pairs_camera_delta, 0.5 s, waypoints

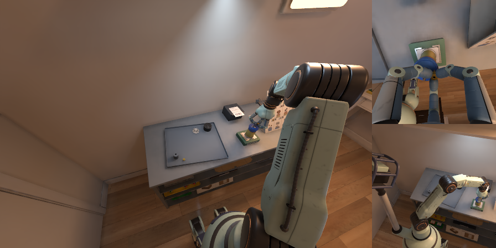R 445 6 773, 1 67 74, 93 27 -25, 9, tips 0 -12 131, 11 6 131, -11 6 131. Base. Camera 1515, 0 -67 -74

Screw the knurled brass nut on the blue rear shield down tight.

position x=+0 y=+5 z=+6 grip=-9 thumb thumb_x=+0 thumb_y=+6 thumb_z=-4 index index_x=-10 index_y=-4 index_z=-7 middle middle_x=+9 middle_y=-5 middle_z=-6 | base forward=+0 left=+0 turn_left=+0.0
